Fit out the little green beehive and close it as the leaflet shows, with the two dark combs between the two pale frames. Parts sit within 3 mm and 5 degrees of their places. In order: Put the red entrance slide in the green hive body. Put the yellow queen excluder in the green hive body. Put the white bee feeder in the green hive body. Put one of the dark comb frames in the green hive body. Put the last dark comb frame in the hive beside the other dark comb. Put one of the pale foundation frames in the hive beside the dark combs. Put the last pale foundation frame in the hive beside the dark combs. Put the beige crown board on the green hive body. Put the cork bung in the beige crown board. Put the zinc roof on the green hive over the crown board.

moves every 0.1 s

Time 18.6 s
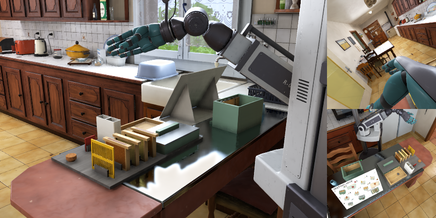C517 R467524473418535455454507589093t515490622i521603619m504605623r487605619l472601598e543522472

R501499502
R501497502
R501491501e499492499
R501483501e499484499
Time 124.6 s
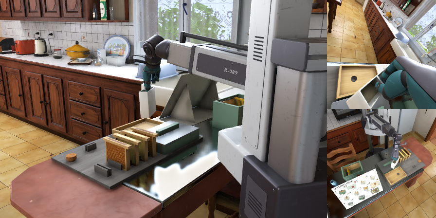C517 R486581580498600501489499599000t516541621i518557621m506552622r492529564l483531556e512536535

R553492523500519500500
R553492523500519500500
R553493523500519499500
R553493524501519499500t499533479
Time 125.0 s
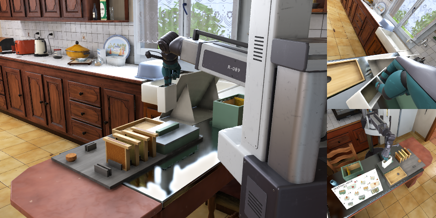C517 R508579589498600502515499599000t516541621i518557621m506552622r492529564l483531556e524534541

R553493524501519499500
R552493522501519499500
R552493522500520499500
R552493523500520499500t498533480
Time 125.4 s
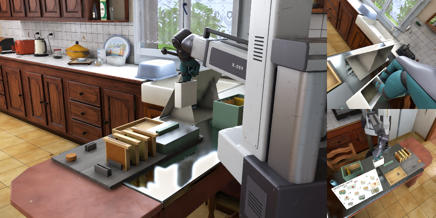C517 R526577596498600503538498592000t516541621i518557621m506552622r492529564l483531556e535532549

R552493523501520499500
R551493522501520499500
R549494522501520499500
R547494522500520500500
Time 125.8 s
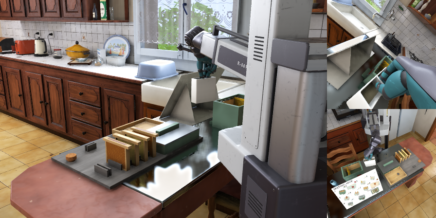C517 R550574606500600504565497576000t516541621i518556621m506552622r492529564l483531556e545530559

R546495521500520500500t497533479m498482488
R545495521501520499500
R543495521501519499500
R541495521500519499500
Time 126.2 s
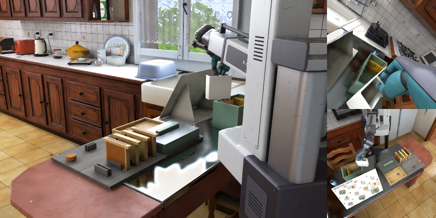C517 R569573614500600504584497554000t515541621i518556621m506552622r492529564l483531556e555529571

R539496521500520499500
R538496521500520499500
R536496521501519499500t496533480
R534497521501519499500
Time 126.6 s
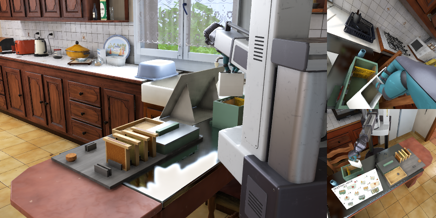C517 R585571623502600504596497528000t515541621i518556621m506552622r492529564l483531556e563527585

R532498522500519499500
R531498522500520499500
R529498523500520499500
R527499523501520499500
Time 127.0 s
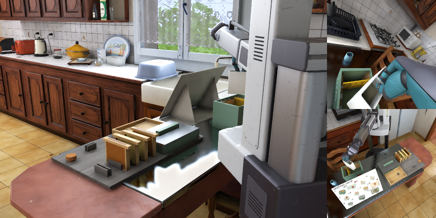C517 R597571632504600504600496500000t515541621i518556621m506552622r492529564l483531556e571527602

R524501524501519499500
R522503523500519499500
R519506523500517499500
R516508521500515499500
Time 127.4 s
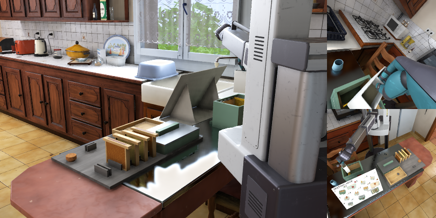C517 R607573641506600503596495473000t514541621i518556621m506552622r492529564l483531556e578529619

R511511516500511500500
R507513510500508500500
R504509505
hold
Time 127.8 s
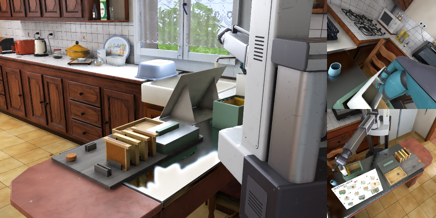C517 R610578646506600502592495461000t514541621i518556621m506553622r492529564l483531556e581533628

hold
hold
hold
hold
R499498499
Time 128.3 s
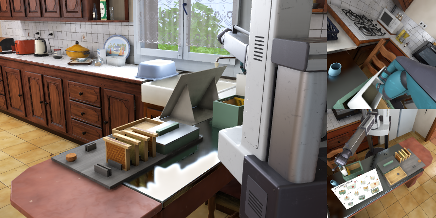C517 R610578646506600502592495462000t514541621i518556621m506552622r492529564l483531556e581533628

Rt497534479i501482493m498481488
hold
Ri500485494
Rt500535478i497500500m498476485
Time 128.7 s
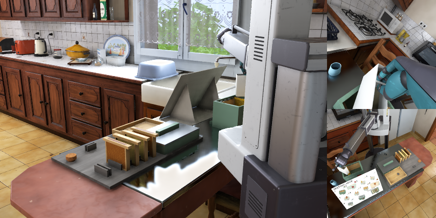C517 R610578646506600502592495462000t510540621i525551620m507555624r492529564l483531556e581533627

Rt503535478i497504501
R500497500500496500500i497498499
R500496500500491500500t505537479i496487495m498471483
R500495499500486500500i496483493
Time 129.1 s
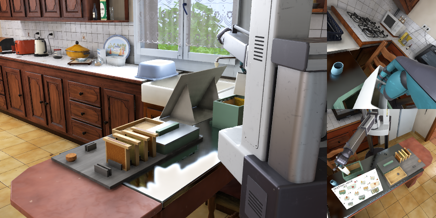C517 R610578646506600502595495470000t509542621i523555621m506556624r492529564l483531556e581533626

R501495499500483500500
R501495499500481500500t506537478i498484493m498470481
R501495500500480500500t508539477i500484493
R501495500500480500500
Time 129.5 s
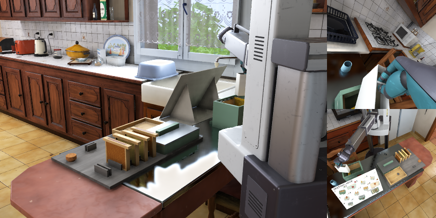C517 R610576646506600504600495497000t507541622i519552620m506555625r492529564l483531556e581532618

R501496499500481500500t511540476i501484493m497470481
R501496499500481500500
R500496500500480500500t511540475i500486494m497469480
R500496500500480500500t511540475i499489495m497468479
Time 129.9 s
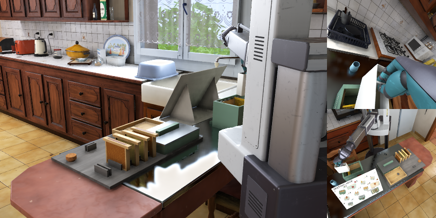C517 R610575646505600505597494525000t508541622i523551620m507555625r492529564l483531556e583531609

R500497500500480500500t511540474i499490496m497468478
R501497499500481500500t512540474i498492496
R501497499500480500500i499489496m497468479
R501497500500481501500i498490496
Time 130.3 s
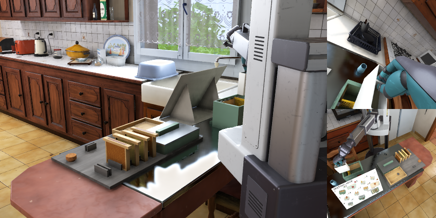C517 R610574646504600505586494551000t510541622i524553621m506555625r492529564l483531556e587531602

R501498500500481501500
R500498500501480500500
R500498499501480500500t512540474i497490496m497468478
R501498499500481500500
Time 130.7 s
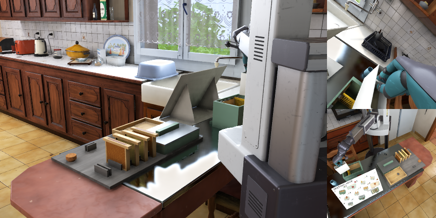C517 R610574645502600507568494573000t511541622i524553621m506555625r492529564l483531556e592530595

R501498500500480500500
R500499500500480500500
R501499500500480501500
R501499500500481501500t513541473
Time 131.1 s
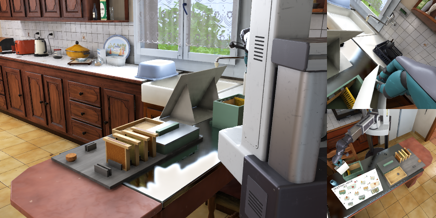C517 R610574645500600507544494589000t511541623i524553621m506555625r492529564l483531556e599530592

R501499500500481500500
R501500500500480500500
R500500500499480500500
R501500500499481501500
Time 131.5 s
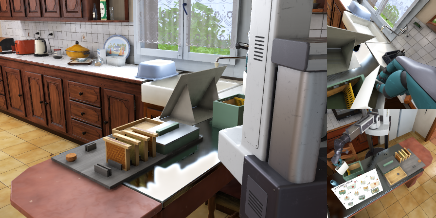C517 R610575645499600506517495598000t512540623i525553621m506554625r492529564l483531556e606531590

R501500500500481501500
R501500500500480501500t513542473
R500500500500480500500
R500501500500480500500
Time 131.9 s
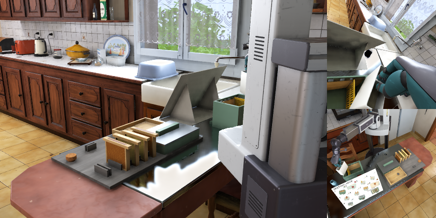C517 R610575645498600505489494599000t513540623i525554621m506554625r492529564l483531556e613531591

R501501500500480500500t513542472i496488495m497469478
R501501500499481500500
R501501501499481500500
R500501501500482501500i496484494
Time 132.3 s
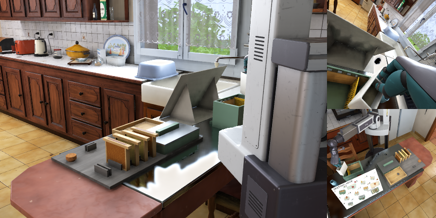C517 R611576645497600504465495593000t515540623i524556622m506553624r492529564l483531556e620532595

R500501500500484501500
R501501500499487500500
R501501500499491500500i497483493m497472480
R500500500500495500500
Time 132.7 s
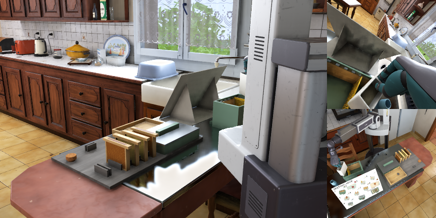C517 R611577645496600503447495585000t516541623i518556621m506551624r492529564l483531556e625532598

Ri499482493
Rt506541472i503480492m498476482
Rt496532478i502475489m498485489
Rt493529478i503480492m498489492
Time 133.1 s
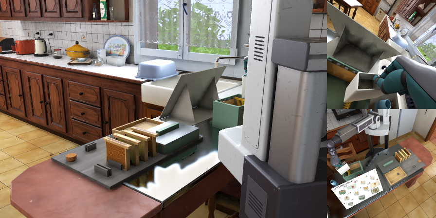C517 R611577645496600503446495584000t531551619i520557621m505542619r492529564l483531556e625533598

R500499501500503501500
R500499500500506501500m498486490
R500498500500509500500
R500497500500511500500
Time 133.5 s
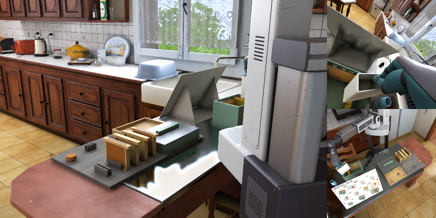C517 R611577645496600504454495589000t531551619i520557622m506543620r492529564l483531556e624533597

R500497500500512500500
R500498500500513500500
R500498500500513500500
R500498500500513500500m498485488
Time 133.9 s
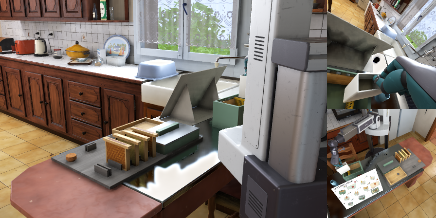C517 R611577645496600504472495596000t531551619i520557622m506543620r492529564l483531556e620533594

R500497500500513501500
R500497500501513501500
R500498500500513500500
R500498500500513500500
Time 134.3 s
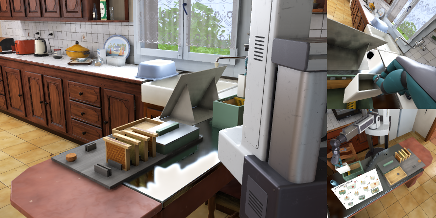C517 R611577645496600505491495599000t531551619i520557622m505543619r492529564l483531556e616533591

R500498500500513500500
R500498500500513500500
R500498500500511500500
R500498500501509500500
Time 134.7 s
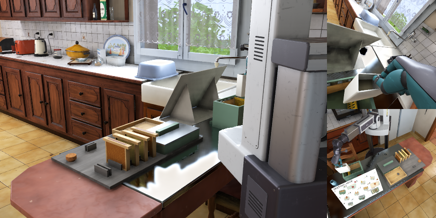C517 R611576645496600506508494600000t531551619i520557622m505543619r492529564l483531556e611532590

R500498500500507500500
R500498500500505500500
hold
hold
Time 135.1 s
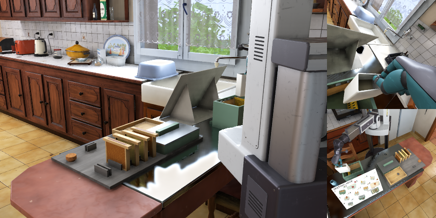C517 R611576645496600507514494599000t531551619i520557622m505543619r492529564l483531556e609532589

R500499500500503500500
R500499500500506500500
R500498500500509500500
R500498500500511500500
